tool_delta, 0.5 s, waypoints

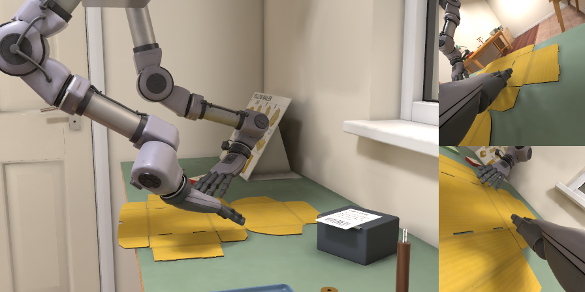R -47 373 1042, 8 99 7, 70 -10 70, 29, tips 56 104 74, 30 143 97, 5 153 102, -20 145 97, -44 119 89. L -4 384 1409, -7 99 -8, 63 10 77, 29, tips 55 -104 74, 30 -143 97, 5 -153 102, -20 -145 98, -44 -119 89. Base. Camera 1180, 0 16 99, 100 1 0

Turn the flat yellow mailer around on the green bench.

R500495542500501495501t500500500i500500500m500499501r500501499l499502497 L509478534500498487499t500500500i500501501m500500500r500499500l499498497 B500500500
